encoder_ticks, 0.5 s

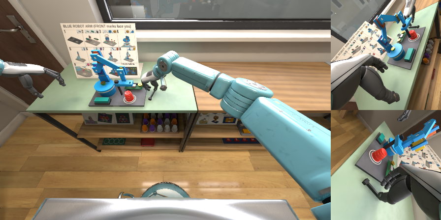R joints 85 0 -77 55 70 -52 -25, 638 79 848, 24 -8 -97, 30 95 0, 18, tips 16 30 124, 24 63 125, 6 63 125. L joints 88 80 -72 80 107 -63 -35, 532 499 942, 0 0 -100, -87 50 0, 75, tips 15 -2 124, 24 -92 126, 6 -91 126. Torso joints 228. Base. Camera 175 1 1272, 59 0 -80, 1 -100 0
3015,2050,1175,2669,2846,1461,1758,18,16,30,124,24,63,125,6,63,125,3051,2957,1230,2957,3264,1333,1653,75,15,-2,124,24,-92,126,6,-91,126,228,0,0,2048

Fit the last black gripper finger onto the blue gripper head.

3005,2049,1172,2664,2838,1472,1756,17,16,31,124,24,63,125,6,63,126,3051,2957,1230,2956,3265,1333,1652,75,15,-2,124,24,-92,126,6,-91,126,228,0,0,2048
